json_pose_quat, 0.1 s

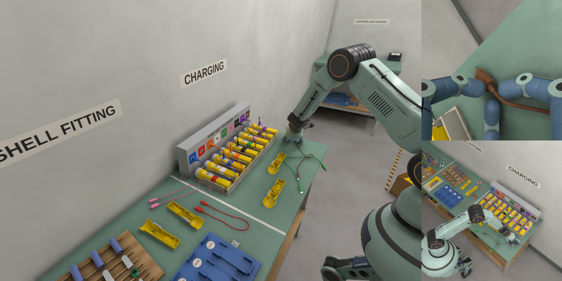R 456 -423 11, 19 -58 -79, -24 75 -61, 17, tips 0 -17 133, 14 9 132, -14 8 132. Base. Camera 182 675 679, 52 -67 -53, -80 -59 -4
{"arm": {"position": [0.456, -0.423, 0.011], "rotation": [0.052, -0.148, 0.934, -0.321], "gripper": 0.017, "thumb": [0.000, -0.017, 0.133], "index": [0.014, 0.009, 0.132], "middle": [-0.014, 0.008, 0.132]}, "base": [0.000, 0.000, 0.000]}

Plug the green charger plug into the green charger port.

{"arm": {"gripper": 0.019, "thumb": [0.000, -0.017, 0.132], "index": [0.015, 0.009, 0.132], "middle": [-0.016, 0.009, 0.132]}}
